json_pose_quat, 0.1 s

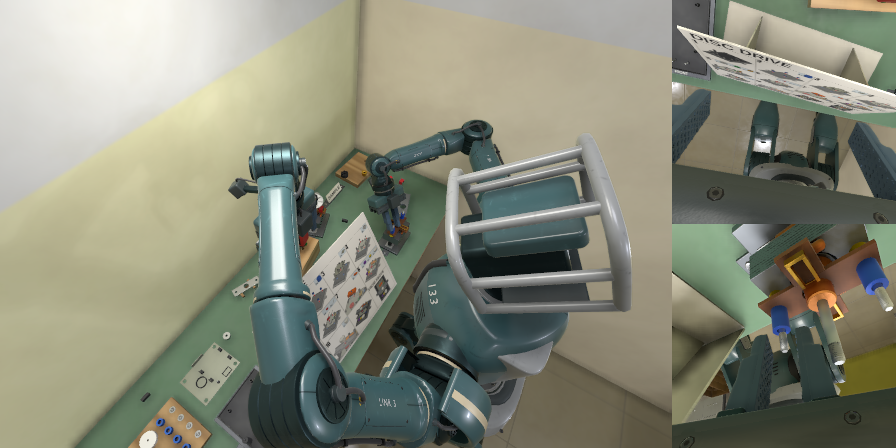R 322 -235 128, -46 18 -87, -36 -93 0, 20. L 393 138 432, 0 0 -100, 0 -100 0, 110. Base. Camera 127 376 958, 34 -50 -80, -84 -55 -1
{"right": {"position": [0.322, -0.235, 0.128], "rotation": [0.049, -0.950, 0.177, 0.254], "gripper": 0.020}, "left": {"position": [0.393, 0.138, 0.432], "rotation": [0.001, 1.000, 0.000, 0.000], "gripper": 0.110}, "base": [0.000, 0.000, 0.000]}

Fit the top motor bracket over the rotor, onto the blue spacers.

{"right": {"position": [0.322, -0.235, 0.152]}}
